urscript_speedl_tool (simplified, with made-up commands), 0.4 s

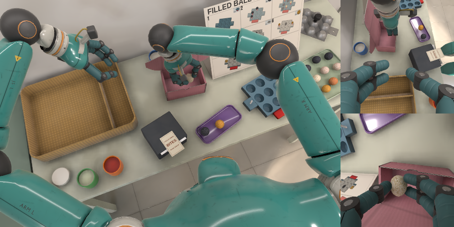R 35 765 469, 35 94 4, -89 34 -31, 18, tips 0 -17 145, 12 18 146, -12 19 146. L -184 575 390, 55 82 14, 24 1 -97, 25, tips 0 22 145, 12 -20 146, -12 -20 146. Base. Camera 885, -4 92 40, 100 4 0

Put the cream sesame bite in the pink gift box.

right: speedl(in_tool([-0.024, 0.016, -0.011, 0.02, -0.02, 0.19]), a=5)
right: rq_move(223)
right: set_thumb([0.000, 0.000, 0.000])
right: set_index([0.000, 0.000, 0.000])
right: set_middle([0.000, 0.000, 0.000])
left: speedl(in_tool([0.000, 0.000, 0.000, 0.00, 0.00, 0.00]), a=5)
left: rq_move(203)
left: set_thumb([0.000, 0.000, 0.000])
left: set_index([0.000, 0.000, 0.000])
left: set_middle([0.000, 0.000, 0.000])
set_base([0.000, 0.000, 0.000])
